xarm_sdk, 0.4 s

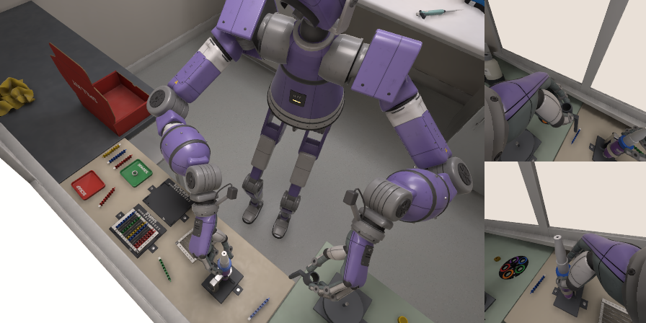R 577 23 967, 7 62 -78, 99 -12 0, 17, tips 16 26 124, 15 71 126, 7 44 64, -10 41 57. L 541 224 1078, 36 -55 -75, -84 -54 0, 21, tips 15 -29 124, 21 -65 125, 4 -65 125, -12 -60 122. Base. Camera 751 128 1737, -51 -22 -83, -45 89 4
right.set_servo_cartesian([576.8, 23.4, 967.0, -179.9, -38.4, 82.9])
right.set_gripper_position(148)
right.move_thumb(15.6, 25.6, 123.9)
right.move_index(15.4, 70.5, 125.7)
right.move_middle(6.6, 44.0, 63.5)
right.move_ring(-9.8, 41.4, 56.8)
left.set_servo_cartesian([540.7, 224.0, 1077.6, -179.7, -41.1, -57.6])
left.set_gripper_position(183)
left.move_thumb(15.4, -29.3, 124.3)
left.move_index(21.4, -65.2, 125.4)
left.move_middle(3.9, -64.9, 125.5)
left.move_ring(-12.3, -59.8, 121.8)
base.move(0.0, 0.0, 0.0)

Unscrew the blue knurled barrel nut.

right.set_servo_cartesian([579.5, 21.9, 967.1, -179.6, -38.7, 114.2])
right.set_gripper_position(18)
right.move_thumb(15.7, 38.0, 121.1)
right.move_index(17.4, 52.5, 120.7)
right.move_middle(6.6, 44.7, 63.2)
right.move_ring(-10.8, 42.9, 55.5)
left.set_servo_cartesian([540.5, 224.4, 1078.0, -179.6, -41.2, -57.6])
left.set_gripper_position(51)
left.move_thumb(16.5, -36.5, 122.5)
left.move_index(20.3, -59.6, 123.3)
left.move_middle(4.1, -63.3, 125.0)
left.move_ring(-12.3, -59.8, 121.7)
